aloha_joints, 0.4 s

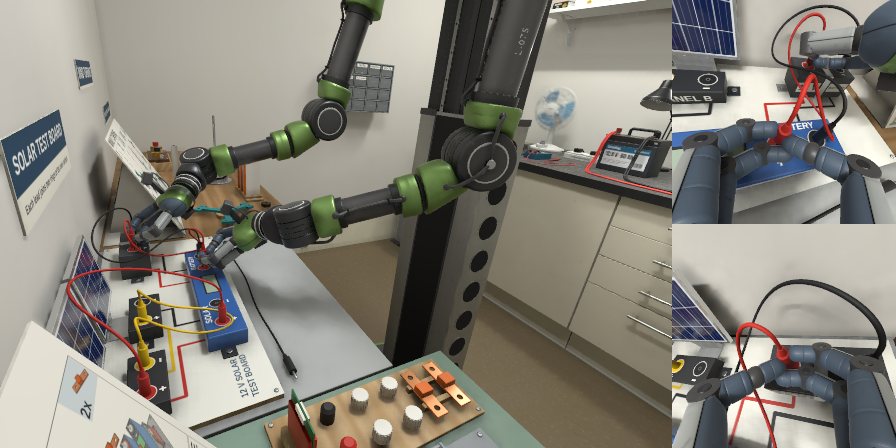R joints 6 9 66 73 -64 25, 650 -140 86, 76 25 -60, 21 -97 -15, 0, tips 0 -7 129, 12 13 131, -12 -2 127. L joints -27 -4 75 85 -36 23, 523 -64 63, 77 -32 -55, -28 -95 16, 0, tips 0 7 128, 12 -13 131, -12 2 127. Torso joints 735. Base. Camera 608 632 421, -46 -80 -37, -88 47 8
[-0.465, -0.064, 1.304, 1.479, -0.623, 0.395, 0.00, 0.000, 0.007, 0.128, 0.012, -0.013, 0.131, -0.012, 0.002, 0.127, 0.106, 0.155, 1.156, 1.281, -1.113, 0.444, 0.00, 0.000, -0.007, 0.129, 0.012, 0.013, 0.131, -0.012, -0.002, 0.127, 0.735, 0.000, 0.000, 0.000]

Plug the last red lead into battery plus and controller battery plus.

[-0.462, -0.053, 1.272, 1.498, -0.624, 0.372, 0.00, 0.000, -0.010, 0.116, 0.012, 0.013, 0.110, -0.012, 0.010, 0.120, 0.104, 0.163, 1.133, 1.288, -1.107, 0.430, 0.00, 0.000, 0.012, 0.116, 0.012, -0.012, 0.111, -0.012, -0.010, 0.120, 0.735, 0.000, 0.000, 0.000]
